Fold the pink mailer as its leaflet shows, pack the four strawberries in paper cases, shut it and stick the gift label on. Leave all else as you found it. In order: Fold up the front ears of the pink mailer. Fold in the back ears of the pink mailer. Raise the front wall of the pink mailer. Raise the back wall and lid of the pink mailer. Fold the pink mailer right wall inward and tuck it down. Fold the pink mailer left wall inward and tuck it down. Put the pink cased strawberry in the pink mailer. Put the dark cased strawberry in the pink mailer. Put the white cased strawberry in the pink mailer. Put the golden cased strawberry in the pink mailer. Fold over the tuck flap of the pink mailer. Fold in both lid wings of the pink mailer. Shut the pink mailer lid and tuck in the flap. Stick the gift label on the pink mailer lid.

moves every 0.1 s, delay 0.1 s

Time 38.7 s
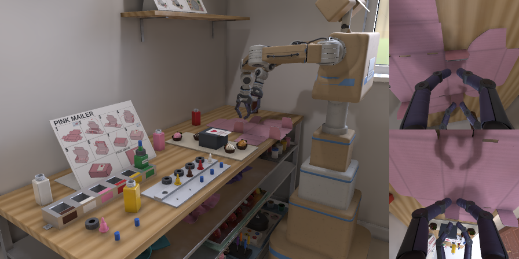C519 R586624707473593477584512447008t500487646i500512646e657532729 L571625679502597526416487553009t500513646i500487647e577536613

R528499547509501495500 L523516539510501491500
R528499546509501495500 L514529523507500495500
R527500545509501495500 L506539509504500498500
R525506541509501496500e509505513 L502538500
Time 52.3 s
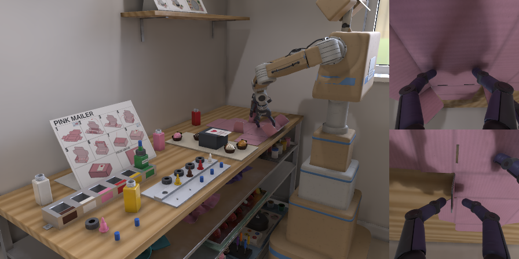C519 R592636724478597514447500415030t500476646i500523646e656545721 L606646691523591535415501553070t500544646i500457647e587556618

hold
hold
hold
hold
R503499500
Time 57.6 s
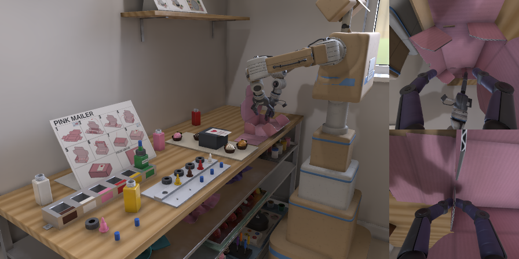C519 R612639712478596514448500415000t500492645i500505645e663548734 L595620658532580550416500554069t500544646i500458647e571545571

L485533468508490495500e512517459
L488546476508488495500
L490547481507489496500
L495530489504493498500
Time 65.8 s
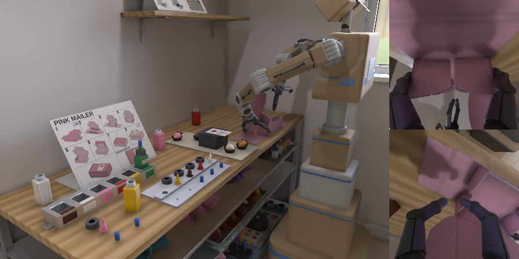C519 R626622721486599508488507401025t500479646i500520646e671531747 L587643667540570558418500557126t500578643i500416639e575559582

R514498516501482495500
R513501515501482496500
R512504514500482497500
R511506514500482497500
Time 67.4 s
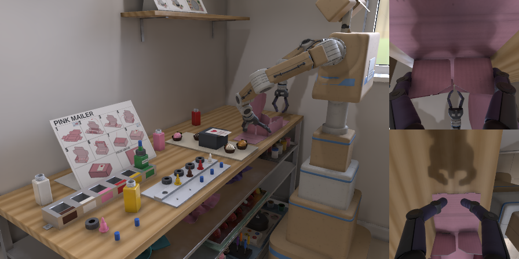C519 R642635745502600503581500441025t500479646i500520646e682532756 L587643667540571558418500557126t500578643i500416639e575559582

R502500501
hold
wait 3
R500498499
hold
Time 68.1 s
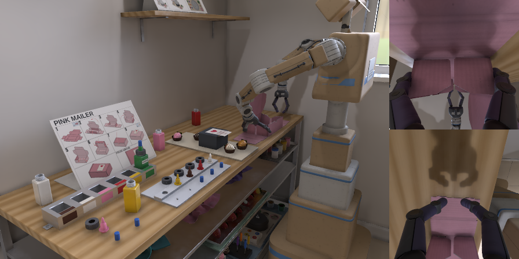C519 R642636745502600503583500444025t500479646i500520646e682532755 L587643667540571558418500557126t500578643i500416639e575559582

hold
hold
R502509497505500497500
R503519496509501494500
R503524495
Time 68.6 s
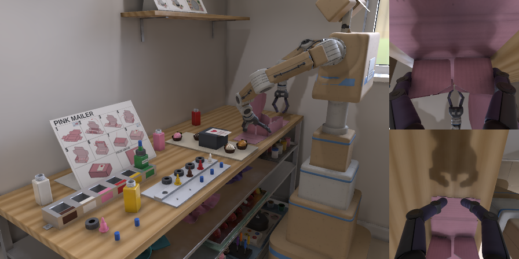C519 R642638745505600507582500443025t500479646i500520646e677535752 L587643667540571558418500557126t500578643i500416639e575559582

R503523496503501499500
R503516498502501500500e497517494
R502508497503500499500e495514493
R498503494503500498500
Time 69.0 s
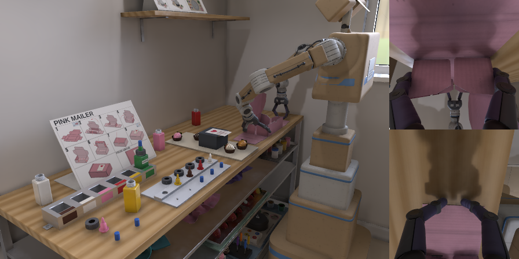C519 R643647744508599512582500442025t500479646i500520646e675542749 L587643667540571558418500557126t500578643i500416639e575559582

R495500491
R496498492502500499500t500501500i500497500
R499495496502500499500t500505499i500492498
R499490497502500499500t500509498i500487496
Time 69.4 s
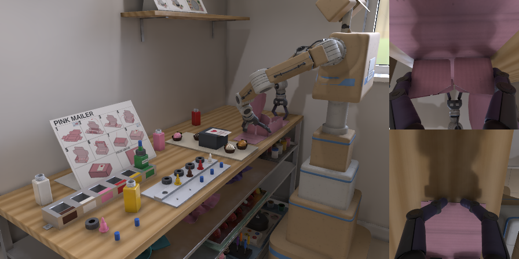C519 R641647742511598516582501442023t500479645i500519646e672542746 L587643667540571558417500556126t500578643i500416639e575559582

R499486497t500499501i500503501
R499483495498500501500
R498480494496500503500t500494502
R495478492493499505500
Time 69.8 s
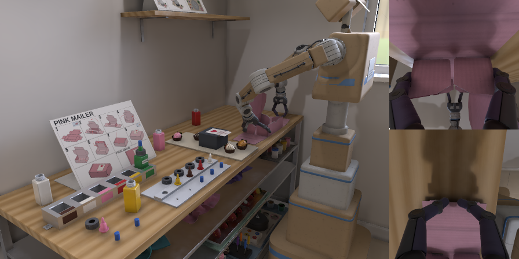C519 R641641741510598516581501442021t500480646i500518646e672538747 L587643667540571558418500557126t500578643i500416639e575559582

R492478488491499507500t500497500
R490480484489499508500i500502501
R488482482488499508500
R486487479489499508500 Lt500484506i500520508
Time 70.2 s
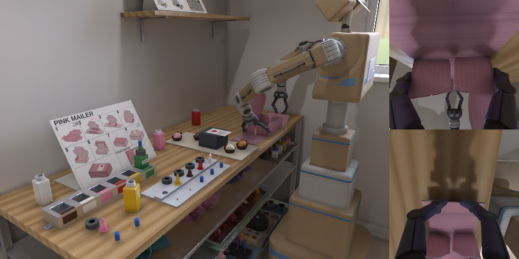C519 R638633737502600505581501442024t500478646i500519646e678534753 L587643667540571559417500556126t500578643i500416639e575559582

R485492478491500507500i500503501 L503499502
R484499477494500504500t500499501
R485506479498500501500
R489514486502500498500
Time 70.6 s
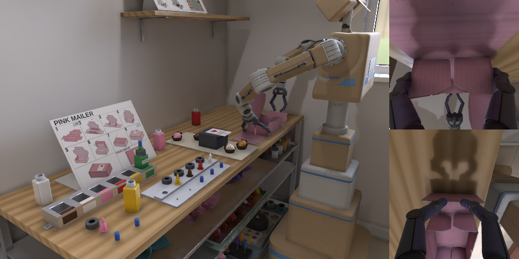C519 R632629729495600495581501442024t500479645i500520646e677534752 L586643666540571559417500556126t500578643i500416639e575559582

R494520493505500496500
R500520500
R505518505503500498500
Ri500498500
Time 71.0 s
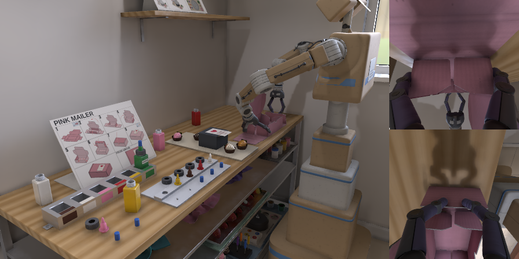C519 R629635726499600499581500442027t500478646i500523647e672537747 L587643667540570559417500556126t500577643i500416639e575559583

hold
R502499498499500501500 Lt500487504i500517507
R503507503494500504500 Lt500491503i500512505
R505514509490499506500 Lt500494502i500508504
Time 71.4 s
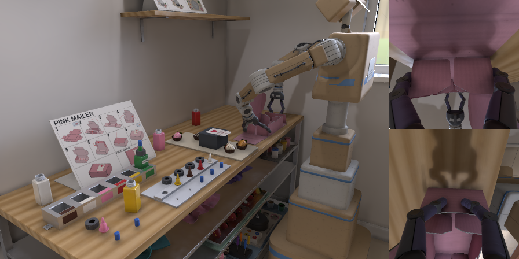C519 R629636726498600498582501442026t500478646i500521647e673538749 L587643667540571559417500556126t500577643i500416639e575559582

R506518512492499505500 Lt500496502i500506503
R505519510t500501500 Lt500497502i500505503
R502516505502500499500 Lt500497501i500504502
R499511501505499498500 Lt500497501
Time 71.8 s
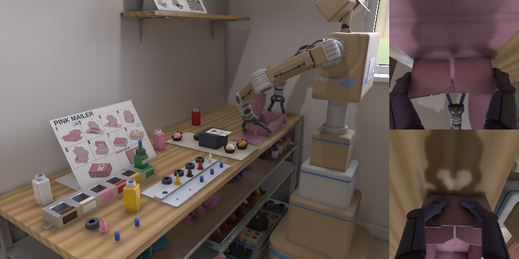C519 R631644730493599489582500443026t500478646i500521647e678543751 L587643667540571559417500556126t500579643i500414639e575559582

R498498498505493500500
R498487497505487503500i500499500
R498483497506484505500 Lt500498502i500505503
R498485497508484507500e499486502 Li500505503
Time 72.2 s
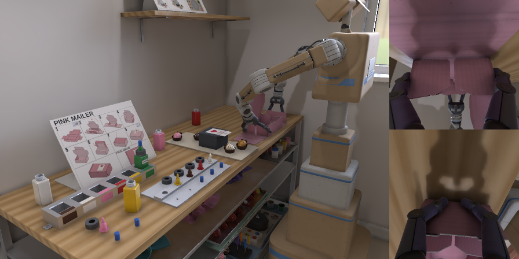C519 R630643731493600496588505453025t500479646i500521647e676541751 L587643667540571559417500556126t500580642i500413638e575559582

R498486495509484509500t500499500e500488502
R496487493510485509500e499489501 Lt500496501i500505503
R494487491510486510500
R493487489510487512500
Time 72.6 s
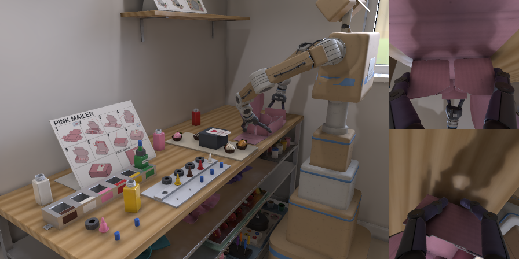C519 R628638730481598507594520474022t500481646i500520647e677536751 L587643667540571559417500556126t500581642i500412637e575559582

R491486487510488513500t500497501
R491488485509489514500t500496501
R489491484509489514500t500495501
R489494484509488514500t500494502
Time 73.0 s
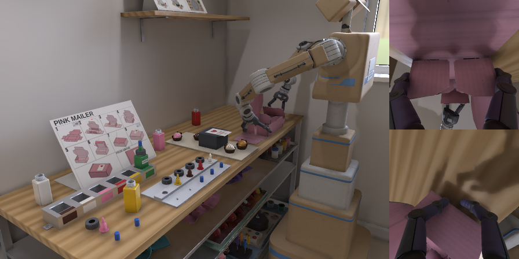C519 R625632726461591516591540493022t500482645i500520647e676536751 L587643667540571559417500556126t500581641i500412637e575559582

R487496483509488514500
R487498484509489513500t500493503
R486497484509489510500
R486496485509488506500
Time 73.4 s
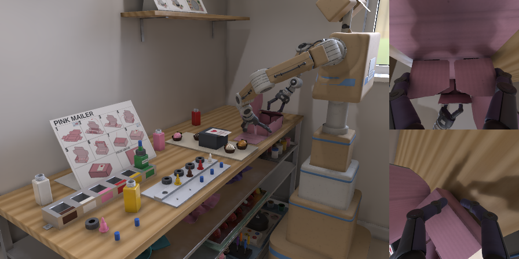C519 R619630719442579520582556513026t500477647i500520647e674539749 L587643667540570559417500556126t500581641i500412638e575559582

R489496489510487502500t500499500e495505495
R494497494510486499500e501504501
R498499497510485498500t500501500e505504504
R498500499510485499500t500502500e504501504
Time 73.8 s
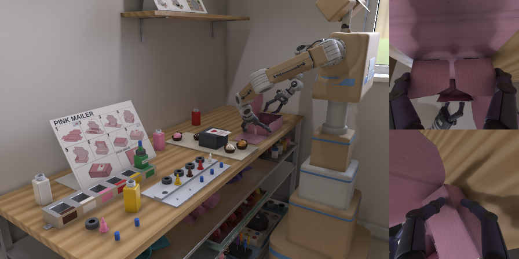C519 R614629716437576519576554535028t500475647i500520647e674541748 L587643667540570559417500556126t500581641i500412638e575559582

R498500499510485499500t500503499e504501503
R497500499510485498500e504502503
R498501499511485498500t500502499e504504502
R498501500511486498500e502502502
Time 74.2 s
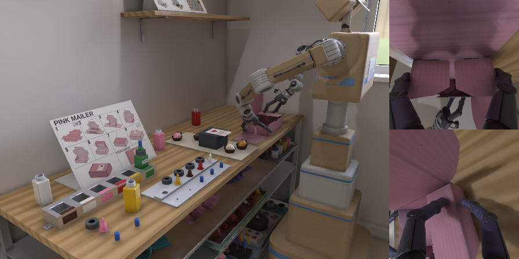C519 R613630715435574516567546558025t500478646i500520647e675542749 L587643667540571559417500556126t500581641i500412638e575559583

R498501501511486498500t500501500e503503502
R498501501511486497500t500501500e504505502
R498502501512486497500t500501500
R497502501513487497500e494500495
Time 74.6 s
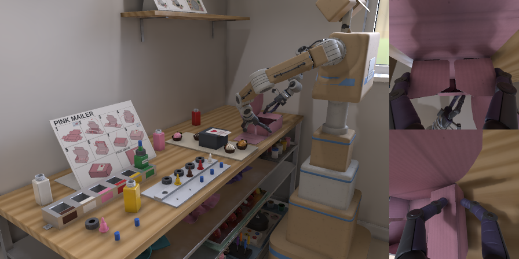C519 R612631716435574515555533577024t500479646i500520647e676543750 L587643667540571558417500556126t500581641i500412638e575559583

R497505500513491496500
R498509500513496494500
R499515498514503495500
R500518496514509497500
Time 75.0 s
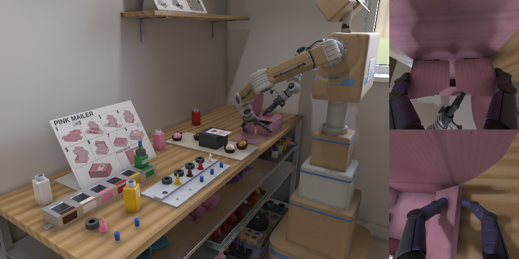C519 R610634716438575522548514587024t500479646i500520647e670547743 L587643667540571558417500556126t500581641i500412638e575559582

R501519496513509500500
R502518497512507503500
R502511498t500501500
R502504499503502502500
